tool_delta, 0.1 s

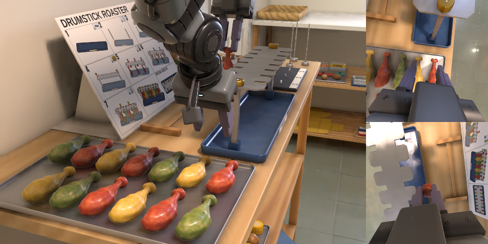R 111 213 1067, -12 94 -32, -93 1 37, 21. L 55 288 733, 20 85 49, 91 2 -41, 45. Base. Camera 397, 0 36 93, 100 0 0

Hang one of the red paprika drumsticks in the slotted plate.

R444500484500500500497 L492515508498471500500 B500500500
